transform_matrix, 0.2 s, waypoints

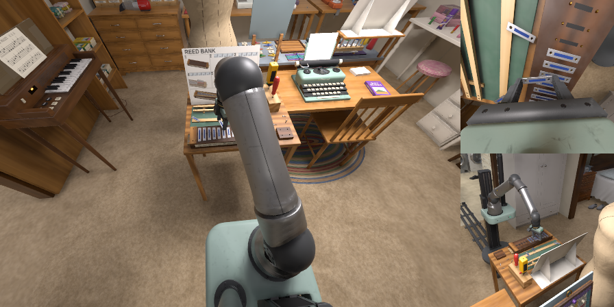R 624 127 834, 3 13 -99, -95 -31 -7, 62. Camera 4 143 1452, 57 -5 -82, -10 -100 0
matrix: 0.315 -0.949 0.027 0.624 -0.942 -0.310 0.129 0.127 -0.114 -0.066 -0.991 0.834; gripper: 0.062

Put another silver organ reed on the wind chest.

matrix: 0.125 -0.992 0.008 0.600 -0.984 -0.122 0.130 0.077 -0.128 -0.025 -0.991 0.833; gripper: 0.053
